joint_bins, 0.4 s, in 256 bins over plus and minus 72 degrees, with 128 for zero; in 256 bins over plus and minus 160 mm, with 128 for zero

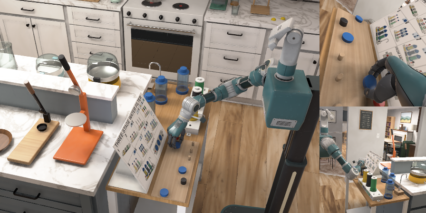R joints 33 33 -51 105 46 -62 0, 498 -10 895, 1 0 -100, 62 78 1, 33, tips 15 20 125, 24 68 125, 6 69 125, -10 40 62, -21 40 56. Torso joints 790. Base. Camera 415 1377 2185, 10 -79 -60, -99 -14 2

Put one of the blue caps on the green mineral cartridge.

134 140 137 137 143 120 125 48 128 130 127 128 127 128 128 128 128 128 128 126 128 128 126 128 128 128 128
